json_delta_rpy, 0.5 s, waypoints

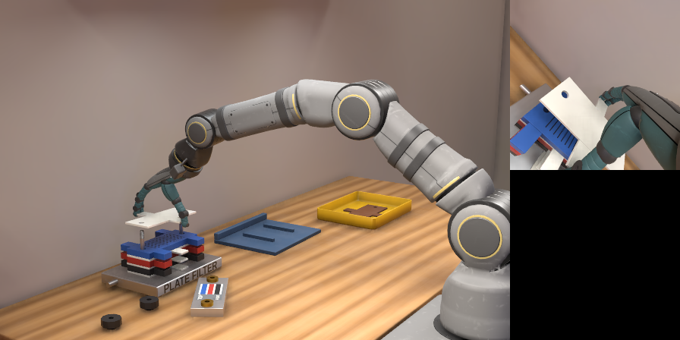R 683 39 916, 2 -3 -100, 100 3 2, 81, tips 13 -19 98, 17 99 98, 4 98 101. Base. Camera -305 1116 1337, 57 -79 -22, -81 -58 0

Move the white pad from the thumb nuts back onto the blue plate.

{"arm": {"position": {"x": -0.4, "y": 0.5, "z": -18.8}, "rotation": {"roll": -1.7, "pitch": -0.3, "yaw": 0.0}, "thumb": {"thumb_x": -0.7, "thumb_y": 6.0, "thumb_z": 2.0}, "index": {"index_x": -0.3, "index_y": -4.5, "index_z": 2.0}, "middle": {"middle_x": 0.1, "middle_y": -5.0, "middle_z": 1.4}}}
